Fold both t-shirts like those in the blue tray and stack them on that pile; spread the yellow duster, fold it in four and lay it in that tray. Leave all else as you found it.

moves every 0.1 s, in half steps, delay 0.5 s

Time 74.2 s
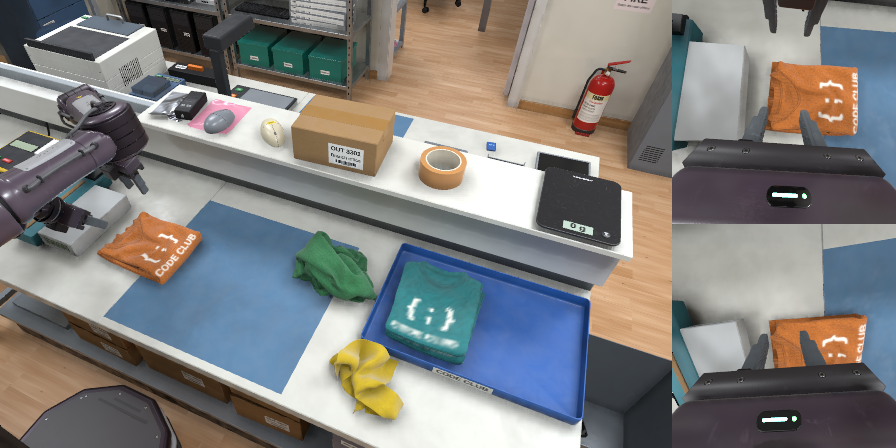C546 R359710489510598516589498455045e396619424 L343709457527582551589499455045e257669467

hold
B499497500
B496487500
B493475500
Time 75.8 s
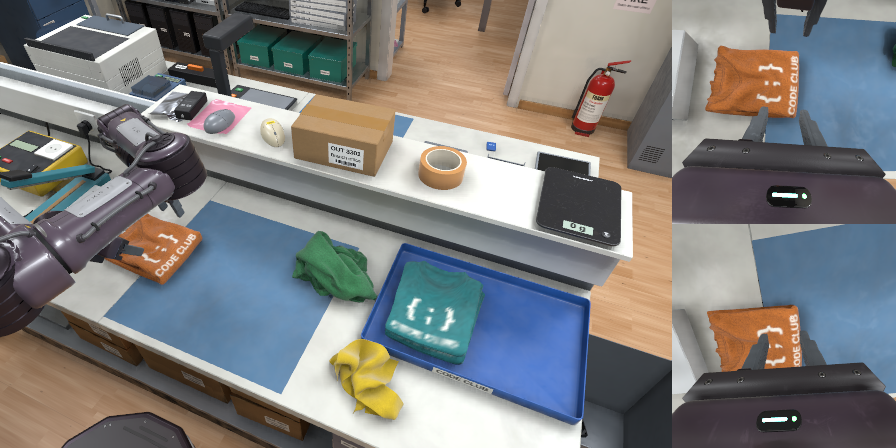C546 R390708464508598516589500455045e429618397 L374707432526582552590500455045e290668441

hold
hold
hold
hold
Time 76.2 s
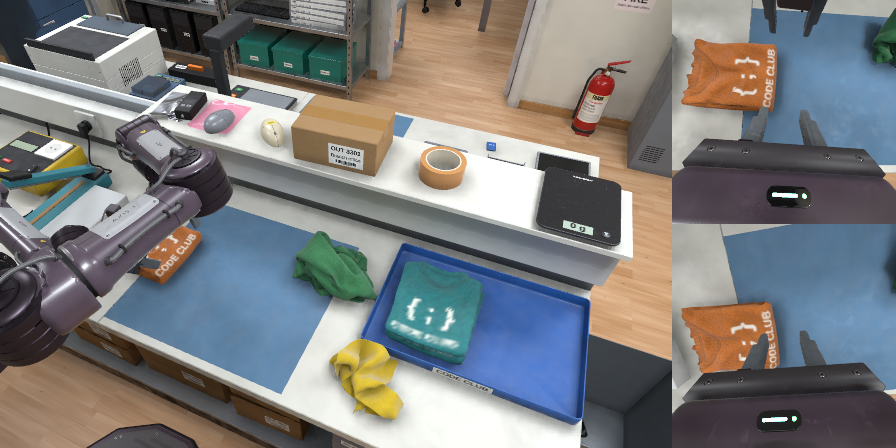C546 R403708454508598516590500455045e439618389 L387707422525582552590501456045e300668433

hold
hold
R496498499
hold
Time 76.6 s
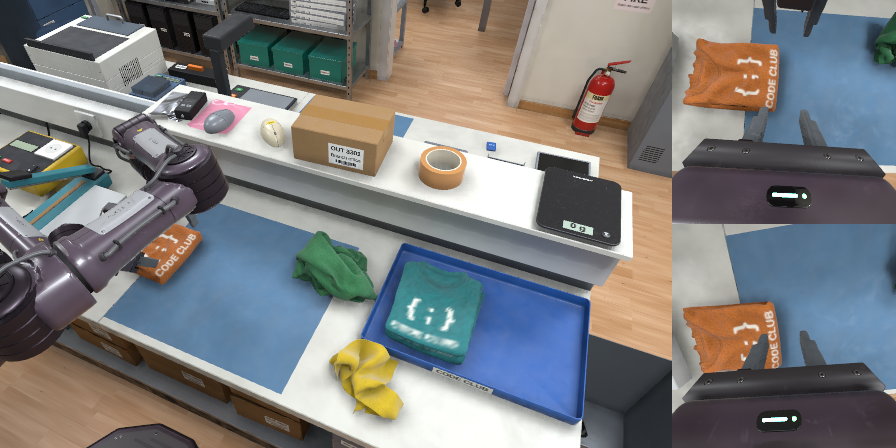C546 R401708455508598516590499456045e440618389 L385707423526582552590500456045e300668433

R500498498500498500500
R500498500498492501500 L499500498
R500500502496486501500 L497502497501500502500
R499500504496482501500 L494504499
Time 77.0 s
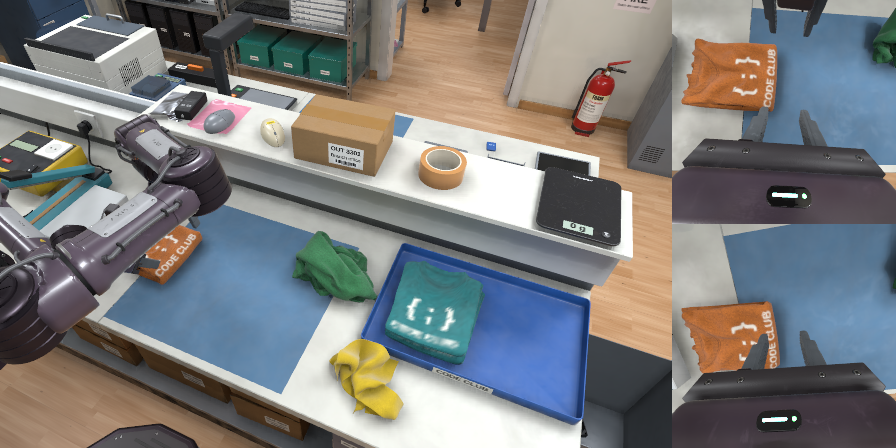C546 R402708455508598516589500455045e440618389 L386707422526582552590500456045e301668433

R499500504496480501503 L496504499500500502500
R499498504496478501500 L496504499499502504500
R501498504496474501500 L494504499501502504503
R501500504493472502500 L494504499501500504500
